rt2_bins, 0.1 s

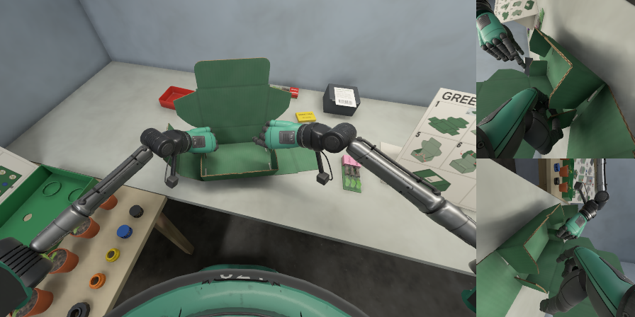R 510 -90 113, 74 9 -67, -12 99 0, 57, tips 15 -2 124, 15 96 125, 6 44 74, -9 41 66, -22 39 59. L 521 126 52, 62 16 -77, -17 98 7, 0, tips 18 -37 106, 19 -51 108, 7 -45 63, -10 -42 56, -22 -42 51. Base. Head 1 51. Camera 103 1 569, 58 2 -81, 2 -100 0

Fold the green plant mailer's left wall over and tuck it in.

0 128 128 128 128 128 128 106 128 128 128 128 128 128 128 128 128 128 128 128 128 128 128 128 128 128 128 128 128 255 128 128 128 128 128 128 128 128 128 128 128 128 128 128 128 128 128 128 128 128
